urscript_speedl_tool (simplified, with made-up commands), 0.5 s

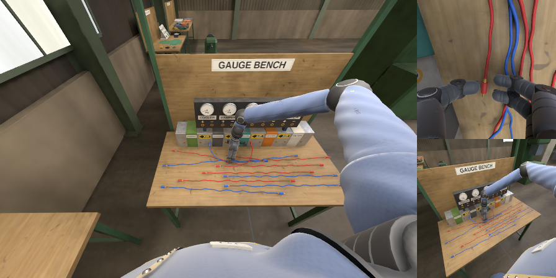R 163 858 633, -8 100 2, -17 0 -99, 22, tips 0 -23 158, 15 21 160, -15 21 160. Base. Camera 883, 0 74 68, 100 0 0

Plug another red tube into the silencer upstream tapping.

speedl(in_tool([0.003, -0.003, 0.039, 0.00, 0.02, 0.10]), a=5)
rq_move(229)
set_thumb([0.000, 0.007, -0.001])
set_index([0.000, -0.007, 0.000])
set_middle([0.000, -0.006, 0.001])
set_base([0.000, 0.000, 0.000])
